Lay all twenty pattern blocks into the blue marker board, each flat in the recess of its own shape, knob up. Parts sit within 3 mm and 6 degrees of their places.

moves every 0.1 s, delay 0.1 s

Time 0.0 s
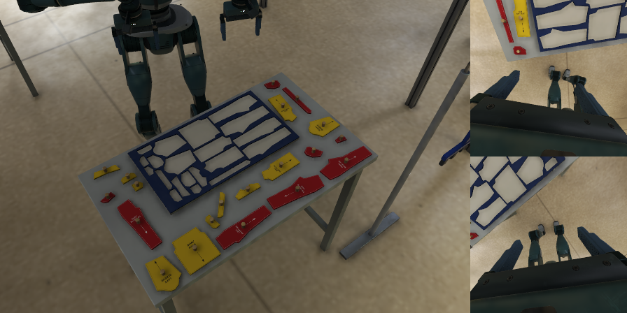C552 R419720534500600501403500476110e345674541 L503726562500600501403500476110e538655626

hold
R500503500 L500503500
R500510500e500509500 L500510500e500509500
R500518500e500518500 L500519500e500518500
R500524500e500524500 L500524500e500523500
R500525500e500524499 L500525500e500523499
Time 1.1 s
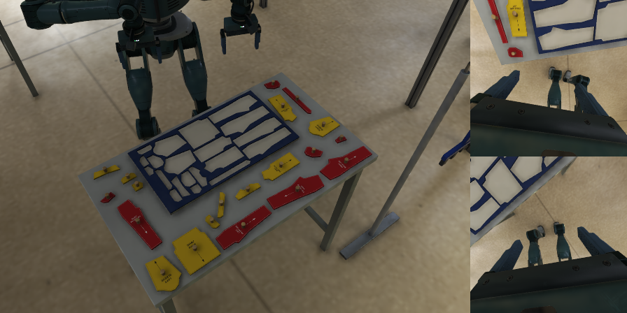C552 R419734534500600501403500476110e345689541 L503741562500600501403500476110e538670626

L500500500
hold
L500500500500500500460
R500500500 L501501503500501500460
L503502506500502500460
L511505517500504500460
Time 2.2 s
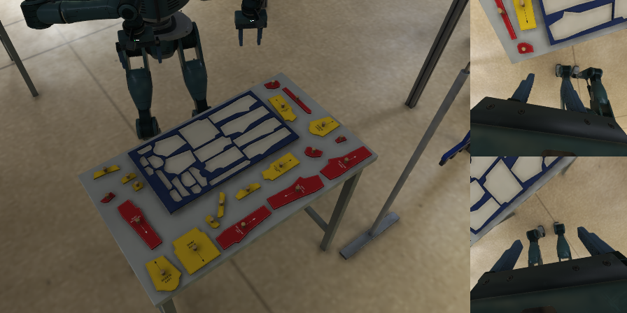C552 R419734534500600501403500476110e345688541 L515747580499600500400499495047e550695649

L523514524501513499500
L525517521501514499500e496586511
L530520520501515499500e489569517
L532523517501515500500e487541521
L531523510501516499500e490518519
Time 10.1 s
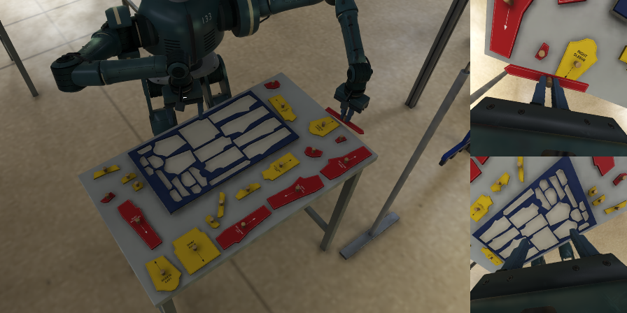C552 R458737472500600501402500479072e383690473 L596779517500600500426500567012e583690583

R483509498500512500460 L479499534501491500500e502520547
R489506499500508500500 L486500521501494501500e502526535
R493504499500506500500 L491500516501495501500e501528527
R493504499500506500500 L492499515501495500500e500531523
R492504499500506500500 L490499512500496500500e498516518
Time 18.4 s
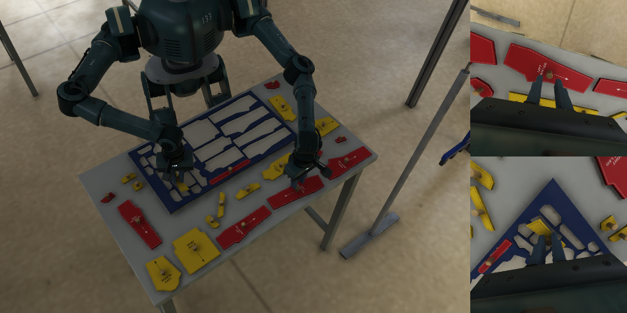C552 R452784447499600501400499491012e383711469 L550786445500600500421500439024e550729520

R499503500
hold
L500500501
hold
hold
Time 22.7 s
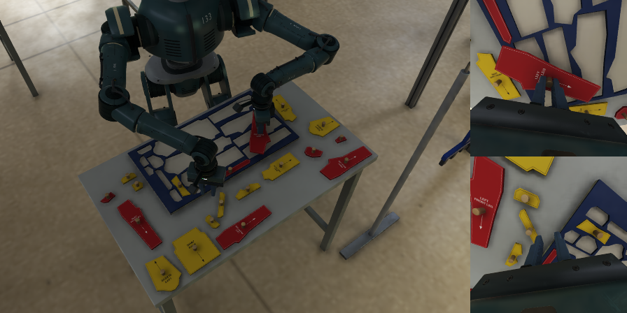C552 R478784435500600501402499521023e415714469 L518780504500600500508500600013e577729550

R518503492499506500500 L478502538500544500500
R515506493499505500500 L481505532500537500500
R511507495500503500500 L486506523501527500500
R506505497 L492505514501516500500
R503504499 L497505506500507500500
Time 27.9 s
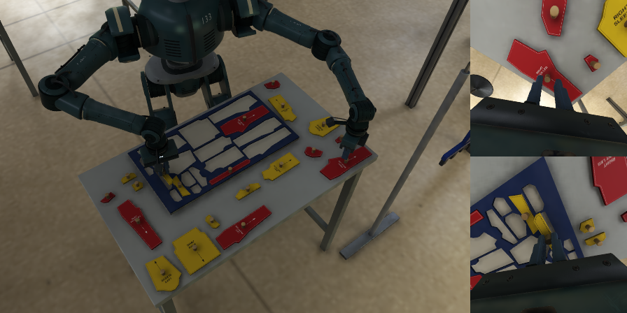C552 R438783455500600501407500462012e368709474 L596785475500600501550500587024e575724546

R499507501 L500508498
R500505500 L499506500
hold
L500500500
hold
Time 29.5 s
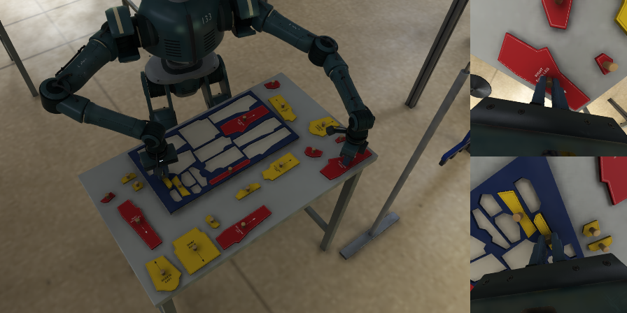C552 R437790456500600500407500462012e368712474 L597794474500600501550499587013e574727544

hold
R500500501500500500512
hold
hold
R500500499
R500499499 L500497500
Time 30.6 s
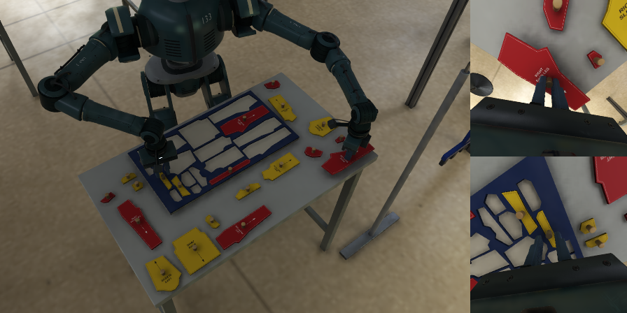C552 R437784456500600500407500462024e367710475 L596782474500600500550500587013e575723546

hold
hold
hold
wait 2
B500497504
B500492512
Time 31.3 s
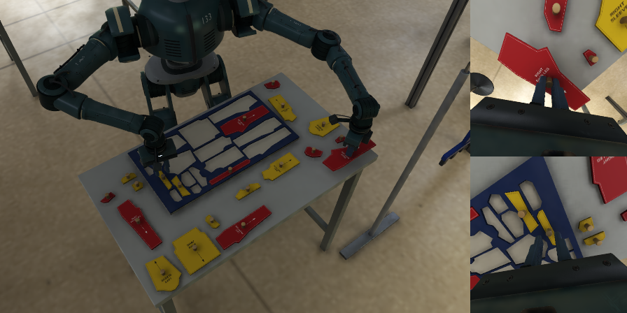C552 R437783456500600500408500462024e367710475 L597780474500600500550500587013e575722546

B500486522
B500481531
B501476539
B501471546
B501468550
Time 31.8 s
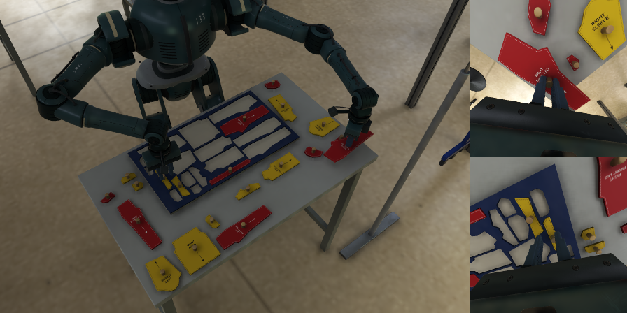C552 R442783451500600500413500451024e370710461 L598780488500600500539500592013e568722557

B502465555
B502464558
L500500500 B502463559
B502463559
B502464558
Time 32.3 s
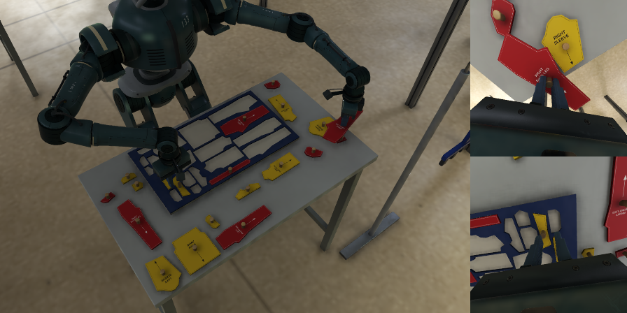C552 R451783444500600500425500434024e378710439 L596780513500600500519500598013e552722574

B502466554
B502469550
B502472544
B501477537
B500482529
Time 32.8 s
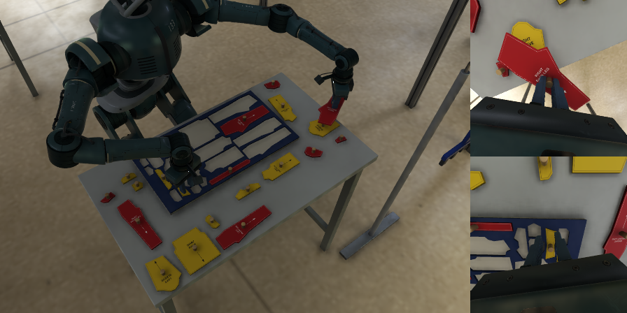C552 R460783439500600500437500422024e389710422 L590780532500600500502500600013e537722585

B500487521
B500493512
hold
hold
hold
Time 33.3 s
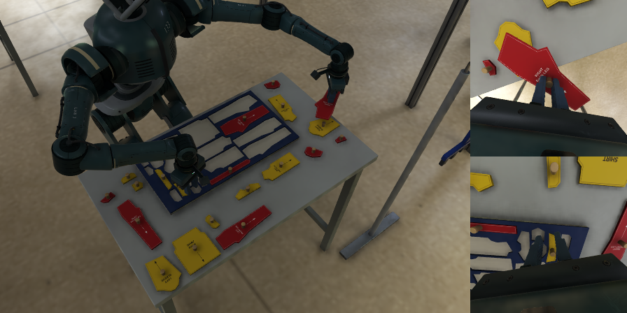C552 R462783439500600500441500419024e392710418 L588780537500600501497499600013e533722588

hold
R501500500 L497499500500497500500
R504499501 L492499500500493500500
R510498502500501500500 L481499501500484500500
R516498502 L468498501500474500500
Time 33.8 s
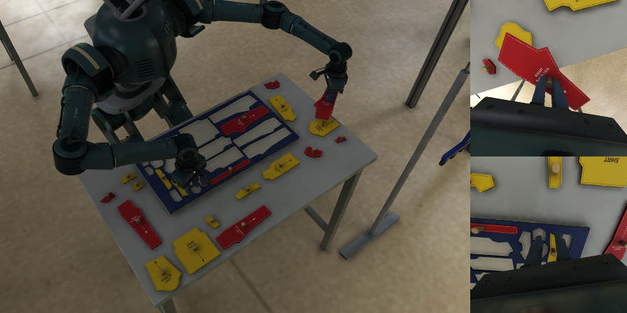C552 R464783439500600500440500420024e394710419 L585780537500600501486499599013e533723591

R523497503500502500500 L456496502500463500500
R527496504500502500500 L447496502500456501500
R529498504500503500500 L444498502500453501500
R529500504 L441500501500451501500e493499526
R529501503500502500500 L441501501500451501500e494498521
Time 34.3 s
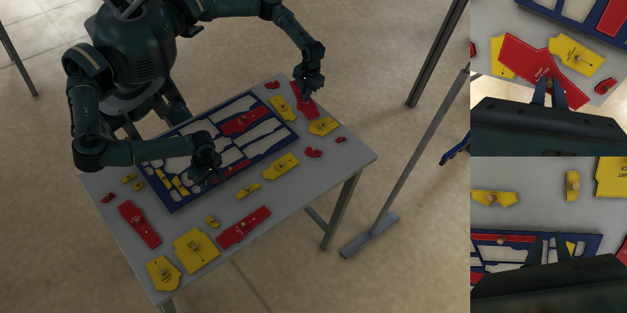C552 R478782441500600500437500422024e407710421 L558778538500600501421500561013e530724607

R529501503500502500500 L441501501500451501500
R529502504500503500500 L442502501500451501500
R530502504 L442501500500451501500
R529502504500502500500 L441502500500452501500
R529502504500502500500 L441502500500451500500
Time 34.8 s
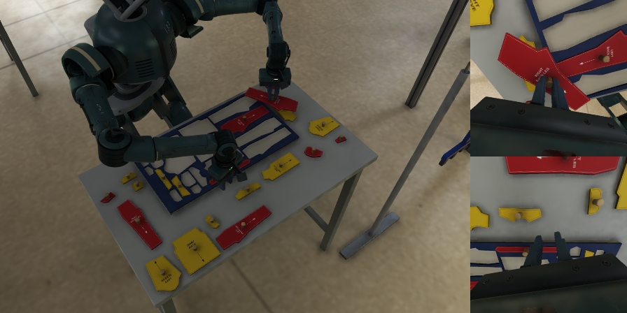C552 R493783443499600500434499425024e422712428 L527779538499600500402499478013e527725613

R529502504500503500500 L442502500500451501500
R528502504 L444502499500453501500e503506490
R524505503500502499500 L451505499500459501500
R520508502500502499500 L460506499500466500500
R513508501 L474507500500478501500
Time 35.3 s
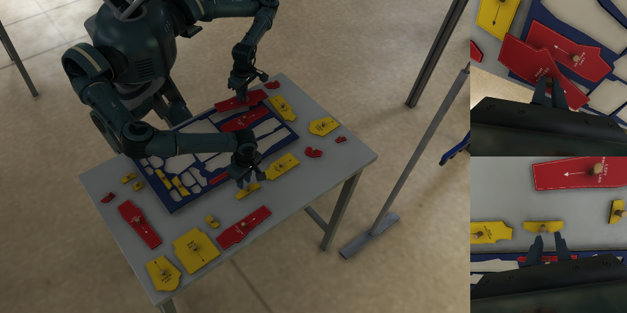C552 R506785445499600501431500428024e434715436 L500781538499600500445500416013e528729608

R507505501 L487506500500488501500
R502505500 L495506500
R500507500 L498507500
R500505500 L500505500
hold
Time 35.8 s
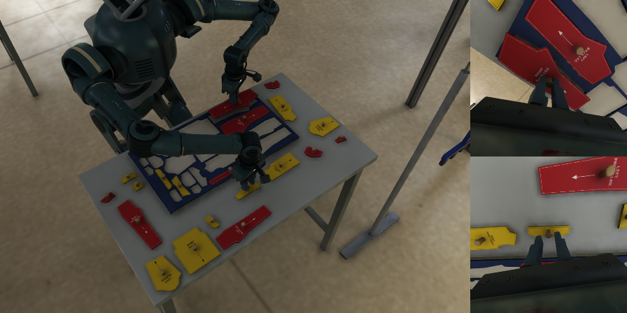C552 R508788445499600500431500428024e436717438 L497784538498600500455499411013e528732607

hold
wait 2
R500505499 L500506499
R500511499 L499511498
R500513500 L498512499
R501511500 L499510500
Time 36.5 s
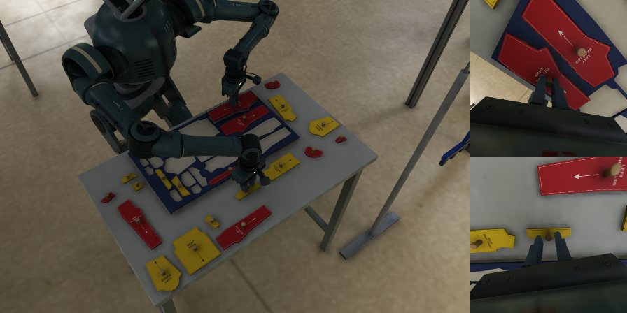C552 R508792445499600500431500428024e436719438 L496788538498600501454500411013e528733606

R500507500 L500508500
R500505500500500500476 L500506500
L500505500
L501504499
L501503499
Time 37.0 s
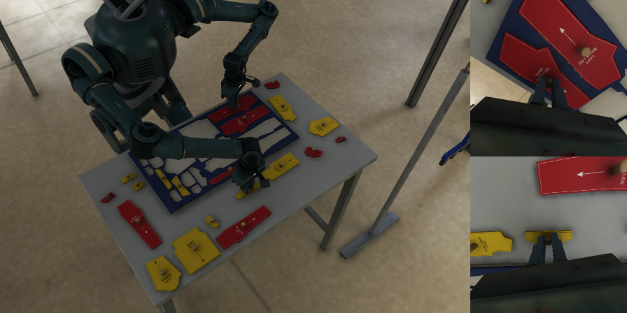C552 R508794445499600500431500428013e436720439 L496791538498600500454500411013e527735607

hold
hold
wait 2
L500501499500500500511
hold
hold
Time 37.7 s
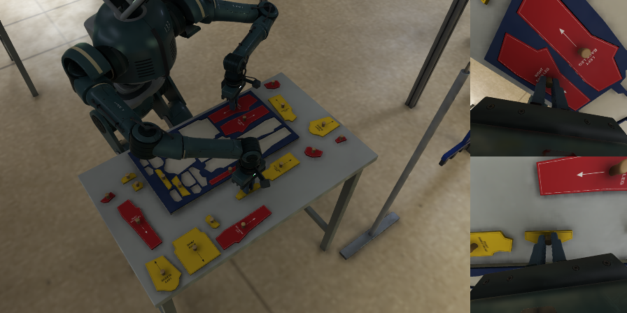C552 R508794445499600500431500428012e436720439 L496791538498600501454500411021e527735606

L500500500
R500494500 L500496501
R500483500 L500489501
R499475500500502500500 L502485500500499500500
R496474501500504501500 L504484500500497500500
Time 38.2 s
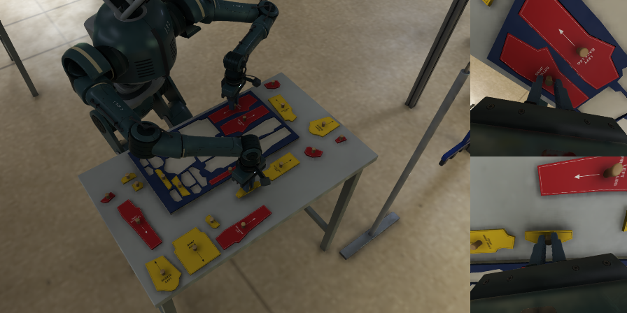C552 R508788445499600500430500428012e436717438 L497787538498600500455500411024e528734606

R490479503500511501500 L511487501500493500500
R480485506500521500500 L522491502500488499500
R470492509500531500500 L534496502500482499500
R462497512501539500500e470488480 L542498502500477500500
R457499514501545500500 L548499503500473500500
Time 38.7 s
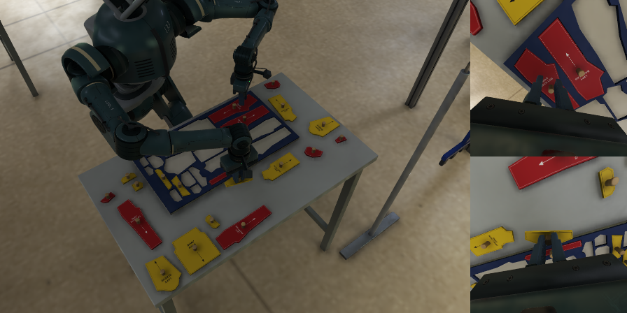C552 R496781448499600500407499464012e425711430 L510783539499600500479500402024e527730612

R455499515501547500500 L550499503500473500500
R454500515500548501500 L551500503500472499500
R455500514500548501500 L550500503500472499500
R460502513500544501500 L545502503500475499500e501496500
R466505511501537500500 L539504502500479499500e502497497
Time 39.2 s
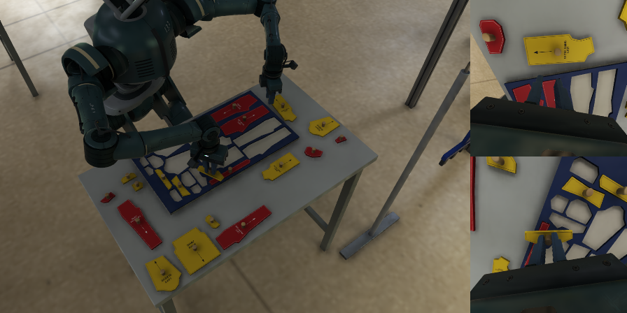C552 R473781456499600500411499545014e409708422 L536783540499600500528500404024e526727615

R475507508501527500500 L529506502500485499500
R485506505500516501500 L516506501500491499500
R493506503500508501500 L507506500
R498507501 L502507500500499500500
R500506500 L500506500
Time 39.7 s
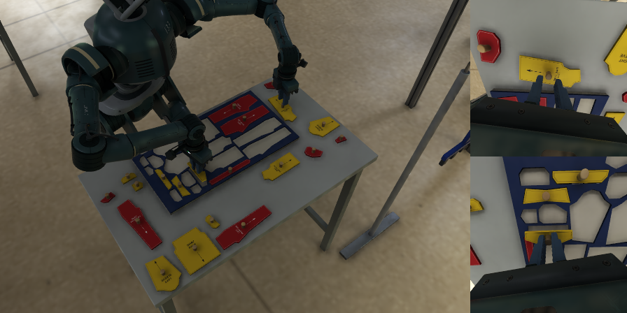C552 R466784458499600501427498568012e404709420 L544787541500600500543500410024e527728614

hold
R500501500 L500501500
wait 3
R500505500 L499506500
R501510500500501500500 L499511500
R501511500e504501501 L500513500
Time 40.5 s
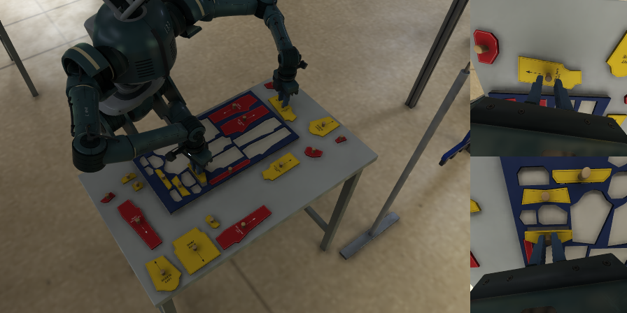C552 R466786458499600501427498568012e405711421 L544789541500600500543500410024e526729614

R501509500e503502501 L500511500
R500507500e501501500 L500508500
R499506500e500503500 L500505500500500500476
R500504500
R500505500
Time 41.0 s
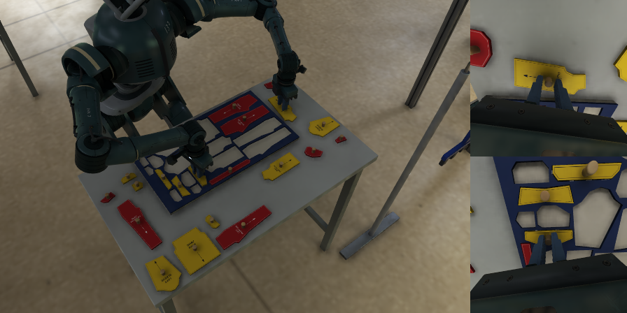C552 R466790458499600501427498569012e405712421 L544793541500600500543500410018e526730613

hold
hold
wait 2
R500501500500500500511
hold
hold
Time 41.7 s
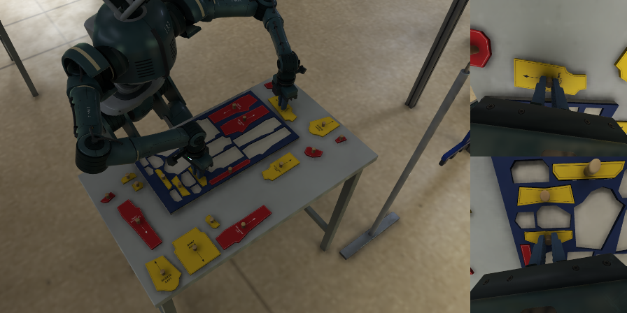C552 R466791458499600501427499569016e406712421 L544793541500600500543500410012e526730613

hold
R500496500 L500494500
R499490500 L500483500
R500485499 L499475499500501500500
R501484497 L497473497500502500500
